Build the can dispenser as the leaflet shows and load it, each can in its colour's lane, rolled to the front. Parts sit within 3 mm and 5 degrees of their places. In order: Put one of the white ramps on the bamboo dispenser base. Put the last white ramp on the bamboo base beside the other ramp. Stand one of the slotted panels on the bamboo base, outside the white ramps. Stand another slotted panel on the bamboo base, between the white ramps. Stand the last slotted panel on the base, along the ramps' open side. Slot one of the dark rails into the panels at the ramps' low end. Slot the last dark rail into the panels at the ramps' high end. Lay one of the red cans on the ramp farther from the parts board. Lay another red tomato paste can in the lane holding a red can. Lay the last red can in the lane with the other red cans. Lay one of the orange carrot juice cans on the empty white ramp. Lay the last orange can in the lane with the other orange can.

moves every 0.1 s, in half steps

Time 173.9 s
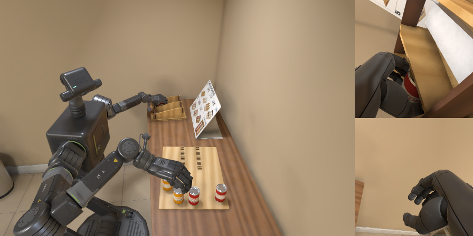C534 R505662388541591491588458480024t516527624i521567625m504566625r487567621l472569609e411650340 L469753673512579560405526485048t515484624i521422626m505421625r487424622l473426609e382721591

Lt500501500i500499500m500499500r500499500l500499500
Lt500501500i500498500m500498500r500498500l500498500
Lt500501500i500498500m500497500r500497500l500497500
Lt500502500i500497500m500497500r500497500l500496500
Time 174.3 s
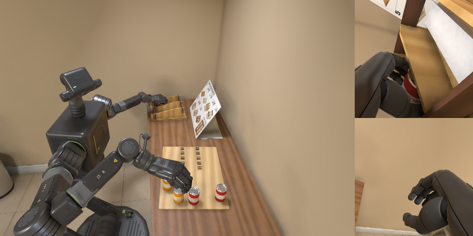C534 R505662388541591491588458480024t516527624i521567625m504566625r487567621l472569609e411650340 L469753673512579560405526485053t515487625i521420626m504419626r487422622l473424610e382720591

Lt500507500i500494500m500494500r500493500l500489500
Lt500505500i500496500m500497500
Lt500502500
hold
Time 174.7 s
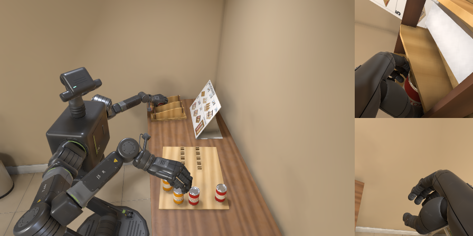C534 R505662388541591491588458480024t516527624i521567625m504566625r487567621l472569609e411650340 L469753673512579560405526485063t515493625i521415626m504415626r487415622l473413610e382720591

L500486500
L498466499
L498438492t500505500i500494500m500494500r500493500l500496499
L501418479497502501500t500506500i500493500
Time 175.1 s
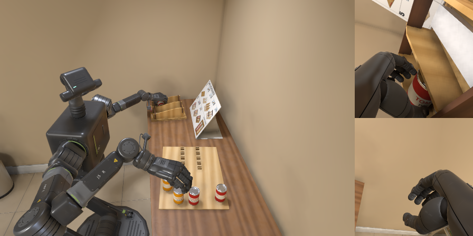C534 R505662388541591491588458480024t516527624i521567625m504566625r487567621l472569609e411650340 L468747672512579560405526485064t515493625i521414626m504413626r487413622l473412609e381719592

L510416457493506503500l500496499
L526434427487510506500l500497499
L540460403481512507500
L547476391479514508500
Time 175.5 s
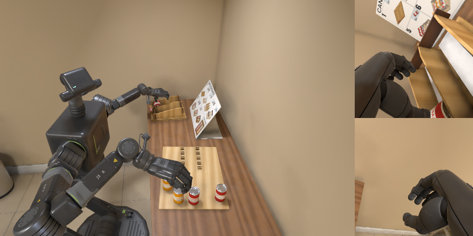C534 R504662388541591491588458480024t516527624i521567625m504566625r487567621l472569609e411650340 L472734660512584553403522488074t515498625i521409626m504409626r487408622l472407608e379716594

L548484389479514508500
L549486387479514508500
L549488387479514508500
L549488387477516507500
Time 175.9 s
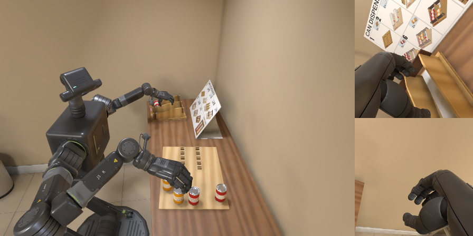C534 R505662387541591491588458480024t516527624i521567625m504566625r487567621l472569609e411650340 L482732638512591540401515495074t515498625i521409626m504409626r487408622l472407608e383715595

L550488390477516507500e530480520
L550488390480514506500
L549488387480514506500
L548490389478514505500
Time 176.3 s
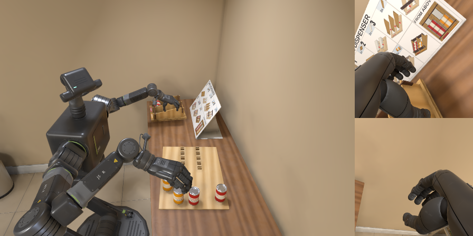C534 R505662387541591491588458480024t516527624i521567625m504566625r487567621l472569609e411650340 L491730615511596525401511503074t515498625i521409626m504409626r487408622l472407608e389711599

L548490389477512507500
L548492389475510506500
L549494387476510504500
L548496389476508504500
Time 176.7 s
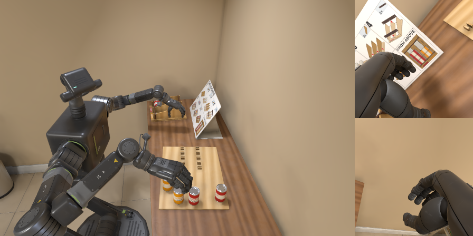C534 R505662387541591491588458480024t516527624i521567625m504566625r487567621l472569609e411650340 L501729593508599509401507509074t515498625i521409626m504409626r487408622l472407608e400707602

L551496388475508503500
L550498390475506503500
L550502390475504503500
L548502389473502502500
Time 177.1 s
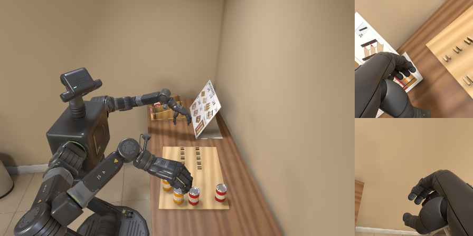C534 R505662387541591491588458480024t516527624i521567625m504566625r487567621l472569609e411650340 L510729571505600493401506512074t515498625i521409626m504409626r487408622l472407608e414709599

L548502389473502502500
L548504389473500502500
L548506389473500502500
L547510388471498501500
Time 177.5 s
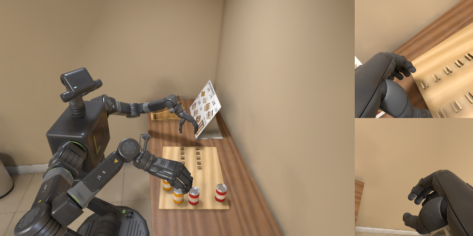C534 R505662387541591491588458480024t516527624i521567625m504566625r487567621l472569609e411650340 L520730549503597475401506511074t515498625i521409626m504409626r487408622l472407608e427717589

L546510390472496500500
L545512391472494500500
L547512391471492501500
L547516391471492501500
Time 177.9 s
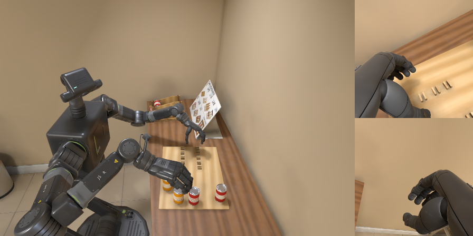C534 R505662387541591491589458480024t516527624i521567625m504566625r487567621l472569609e411650340 L529732526503590457400507507074t515498625i521409626m504409626r487408622l472407608e437724575

L546516392471490501500
L545518391471490501500
L545518391471488501500
L545518391469488500500
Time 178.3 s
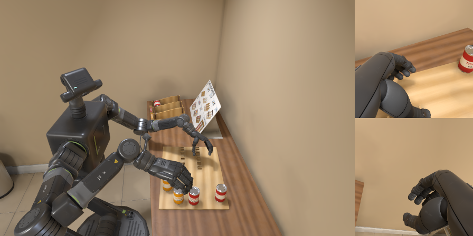C534 R505663387541591491589458480024t516527624i521567625m504566625r487567621l472569609e411650340 L539736504505581441400506499074t515498625i521409626m504409626r487408622l472407608e444729559

L545518391469488500500
L544518393469488500500
L543518390471490501500e524498426
L545518391471490501500e531484449
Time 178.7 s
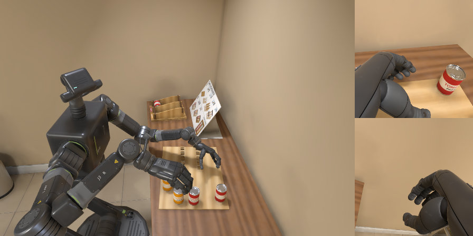C534 R505663387541591491589458480024t516527624i521567625m504566625r487567621l472569609e411650340 L548739482509567426400504491074t515498625i521409626m504409626r487408622l472407608e448731543

L543518398471488501500e537474459
L540518407473488502500e530480450
L530516427478492501500
L518520448488496500500
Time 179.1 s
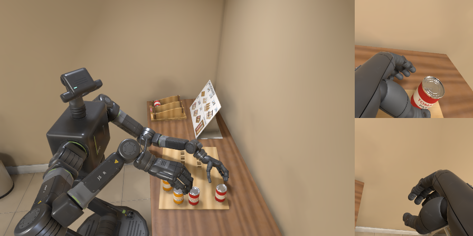C534 R505663387541591491589458480024t516527624i521567625m504566625r487567621l472569609e411650340 L556742462513553416401500484074t515498625i521409626m504409626r487408622l472407608e455727533

L508518475496496500500
L502508492
hold
hold
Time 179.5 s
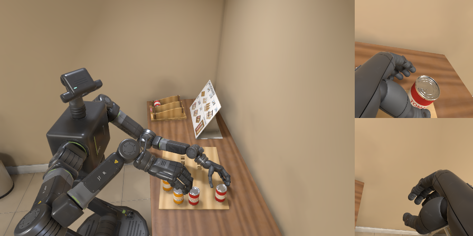C534 R505663387541591491589458480024t516527624i521567625m504566625r487567621l472569609e411650340 L557745459515552416401500483074t515498625i521409626m504409626r487408622l472407608e455727529

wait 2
L497498501
L500504496
L503518488
L506530478
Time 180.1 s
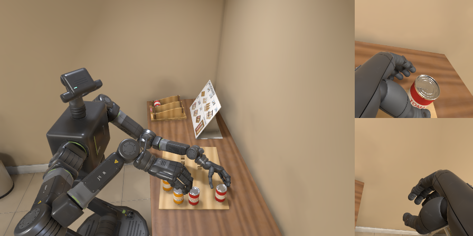C534 R505663387541591491589458480024t516527624i521567625m504566625r487567621l472569609e411650340 L558746457514552416401500483074t515498625i521409626m504409626r487408622l472407608e455726528

L507536474
L504532474
L502530478
L500520484
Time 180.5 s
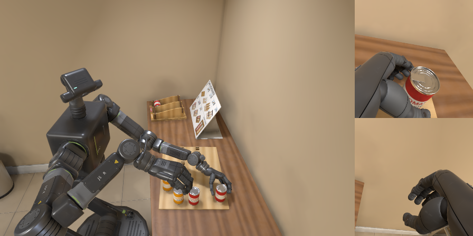C534 R505663387541591491589458480024t516527624i521567625m504566625r487567621l472569609e411650340 L559753452514552416401500483074t515498625i521409626m504409626r487408622l472407608e457725523

hold
hold
hold
Lt500495500i500504500m500505500r500506500l500505501
Lt500489500i500510500m500511500r500511500l500511501
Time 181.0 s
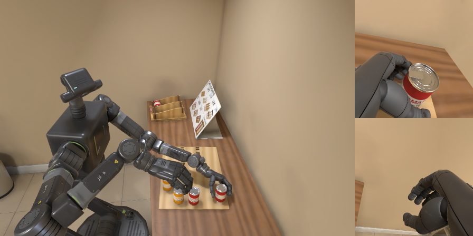C534 R505663387541591491589458480024t516527624i521567625m504566625r487567621l472569609e411650340 L559755451515552416401500483073t515497625i521409626m504410626r487409622l473408608e457724522

Lt500489500i500511500m500512500r500512500l500511501
Lt500489500i500511500m500512500r500512500l500512500
Lt500490500i500510500m500506500r500505500l500505500
Lt500503500i500505500m500501500r500505500l500504500
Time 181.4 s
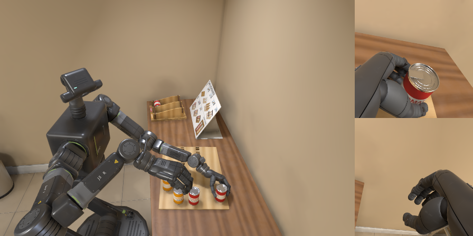C534 R505663387541591491589458480024t516527624i521567625m504566625r487567621l472569609e411650340 L559755451515552416401500483049t515487625i521423626m504422626r487423622l473423609e457724522

Lt500496499i500502499m500503499r500501500l500503500
Lt501481497i500508498m500506498r500503499
Lt502467492i500514497m500509497r501504499
Lt502464491i500516497m500510498l500501500
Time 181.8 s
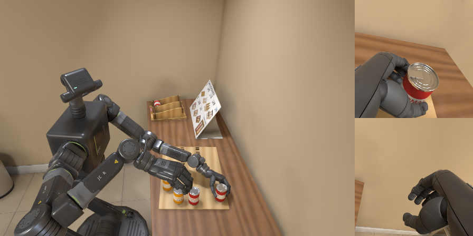C534 R505663387541591491589458480024t516527624i521567625m504566625r487567621l472569609e411650340 L559755451515552416401500483045t516485624i521426625m504423625r487424621l472426609e457724522

Lt502464490i499518496m500513497l500502500
Lt501465490i499519496m500514497l500503500
Lt501467491i499518496m500513497l500503500
Lt500469492i500516496m500512497
Lt500472493i500514497m500511497
Lt499475495i500512498m501510498r500503500
Lt499477496i499511498
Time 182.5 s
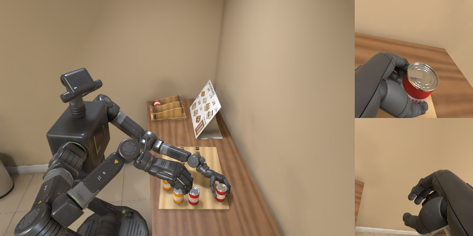C534 R505663387541591491589458480024t516527624i521567625m504566625r487567621l472569609e411650340 L559755451515552416401500483045t516485624i521426625m504424625r488424621l472429609e457724522

L498498503t499478496m500509498
L497498505t499480496i499510498m500509498
hold
Lt500477496i500511498
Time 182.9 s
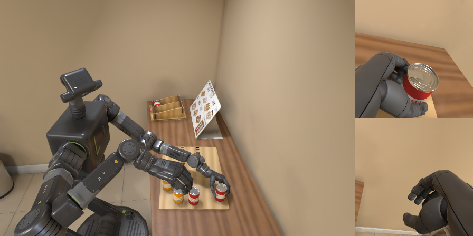C534 R505663387541591491589458480024t516527624i521567625m504566625r487567621l472569609e411650340 L559755452515552416401500483046t516486624i521426625m504424626r487424622l472429609e457724522

Lt500474495i500512498m500510498r500504499
Lt500472494
hold
L498482503t500473495
L497460505t500474495r501503500
L490444529505500499500
